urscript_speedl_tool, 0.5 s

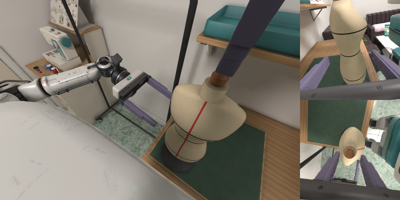R 130 94 174, 0 100 0, -56 0 -83, 56. L 45 313 233, 79 26 -56, -58 0 -82, 114. Base. Camera 586, 0 75 66, 100 0 0

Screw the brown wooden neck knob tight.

speedl(in_tool([0.033, -0.003, -0.014, 0.00, 0.00, 0.00]), a=5) # right
rq_move(144) # right
speedl(in_tool([0.000, 0.001, -0.034, 0.00, 0.00, 0.00]), a=5) # left
rq_move(27) # left
set_base([0.000, 0.000, 0.000])
